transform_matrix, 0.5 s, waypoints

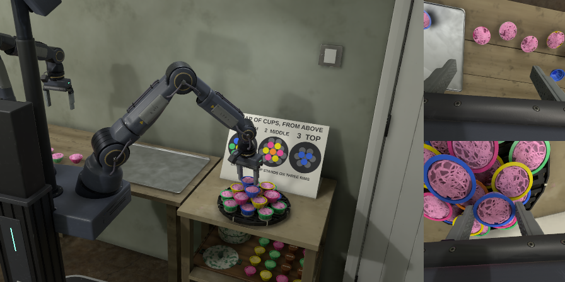R 341 -628 854, 16 -6 -99, 32 95 0, 59. L 410 251 1031, 0 0 -100, 0 100 0, 110. Base. Camera -1058 -902 1644, 87 27 -41, 30 -95 2
right matrix: -0.932 0.323 0.162 0.341 0.318 0.946 -0.058 -0.628 -0.172 -0.003 -0.985 0.854; gripper: 0.059
left matrix: -1.000 0.000 -0.002 0.410 0.000 1.000 0.000 0.251 0.002 0.000 -1.000 1.031; gripper: 0.110
base: 0.000 0.000 0.000

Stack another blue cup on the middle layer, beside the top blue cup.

right matrix: -0.932 0.323 0.163 0.341 0.318 0.946 -0.058 -0.628 -0.173 -0.003 -0.985 0.851; gripper: 0.070
left matrix: -1.000 0.000 -0.001 0.410 0.000 1.000 0.000 0.251 0.001 0.000 -1.000 1.031
